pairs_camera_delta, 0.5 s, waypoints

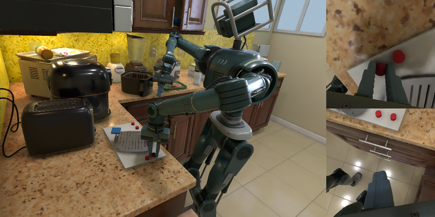R -23 -79 1118, -27 96 2, -89 -25 39, 0. L -39 190 830, -9 91 42, -98 -15 11, 17. Base. Camera 549, 8 -90 -42

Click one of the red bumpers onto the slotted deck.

R: position x=+0 y=+0 z=+0 grip=+1 | L: position x=-3 y=-27 z=-5 rotation rx=-0.1 ry=+0.8 rz=+0.4 grip=-17 | base forward=+0 left=+0 turn_left=+0.0
